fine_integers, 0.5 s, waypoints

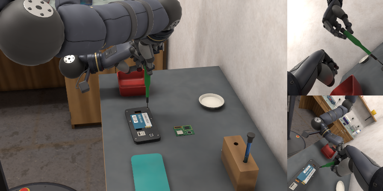R 459 -39 1019, 9 9 -99, -42 91 4, 2, tips 15 35 124, 16 59 125, 6 45 63, -10 43 56, -22 42 50. L 460 76 963, 84 25 -49, -51 3 -86, 0, tips 21 -44 80, 18 -48 125, 6 -43 74, -10 -40 67, -22 -39 60. Base. Camera 509 -868 1489, -6 83 -56, 100 7 -1
45940,-3904,101871,-6470,29571,1061,240,1507,3468,12376,1571,5910,12482,640,4505,6297,-1028,4301,5587,-2207,4212,5038,45980,7608,96260,-16079,14332,-6666,0,2092,-4434,8035,1762,-4791,12461,605,-4336,7432,-1008,-3985,6659,-2231,-3868,5992,0,0,0

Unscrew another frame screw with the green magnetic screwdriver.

45940,-3904,101671,-9352,28900,1165,0,1699,5161,11782,1873,4123,11794,635,4512,6297,-1062,4237,5562,-2136,4118,5125,46028,7659,96248,-16116,14351,-6645,0,2097,-4401,7983,1686,-4844,12464,602,-4318,7481,-1006,-3985,6650,-2205,-3891,6005,23,-6,-2
